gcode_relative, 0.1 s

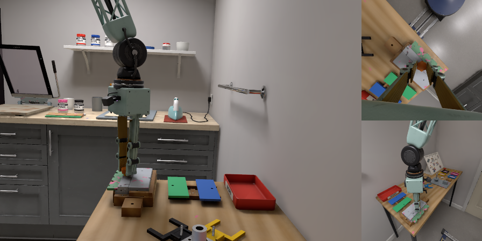R 704 300 89, 0 0 -100, -62 79 0, 35. Base. Camera 834 -568 368, 3 99 -15, 100 -3 4

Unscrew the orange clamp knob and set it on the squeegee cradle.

G91 G1 X0.0 Y0.0 Z0.0 A0.0 B0.0 C4.5 S24.8
